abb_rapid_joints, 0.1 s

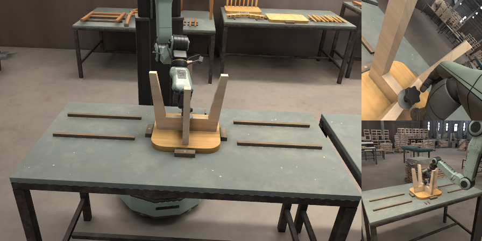R joints -4 -1 120 -7 -82 0, 553 23 127, 1 -10 -100, 100 1 0, 27, tips 20 24 148, 20 88 150, 8 52 89, -13 49 80. Torso joints 697. Base. Camera 1761 -193 753, -86 15 -49, 16 99 2
MoveAbsJ [-4.0,-0.6,119.8,-6.6,-82.1,0.1], vmax, fine, tool0;
g_MoveTo 26.9;
Set_thumb [19.6,24.2,148.4];
Set_index [19.7,88.0,149.9];
Set_middle [8.2,52.3,89.5];
Set_ring [-13.5,48.6,79.6];
Set_torso [696.7];
Set_base [0.0,0.0,0.0];

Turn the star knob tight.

MoveAbsJ [-3.8,-1.4,119.0,-2.5,-76.9,2.8], vmax, fine, tool0;
g_MoveTo 26.7;
Set_thumb [19.4,24.0,148.4];
Set_index [18.7,88.0,149.9];
Set_middle [8.1,52.5,88.8];
Set_ring [-13.5,48.6,79.7];
